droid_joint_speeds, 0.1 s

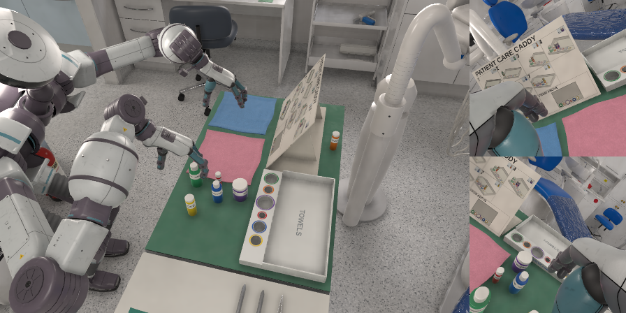R joints 124 54 -66 134 67 -104 80, 615 -164 204, -1 0 -100, 99 -14 -1, 117, tips 21 -11 153, 30 126 155, 6 127 154. L joints 113 51 -58 120 60 -96 58, 722 176 187, 0 0 -100, -100 1 0, 117, tips 22 11 153, 30 -126 155, 6 -127 154. Torso joints 281. Base. Camera 838 -870 999, -6 69 -73, 100 4 -4

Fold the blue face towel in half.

[0.31, -0.43, -0.45, -0.10, -0.01, 0.02, 0.44, 0.16, 0.002, 0.033, 0.006, -0.001, -0.028, -0.003, 0.000, -0.034, 0.000, -0.13, 0.35, 0.13, 0.05, 0.12, 0.32, -0.33, 0.16, 0.002, -0.034, 0.006, -0.001, 0.027, -0.003, 0.000, 0.034, 0.000, -0.010, 0.000, 0.000, 0.00]
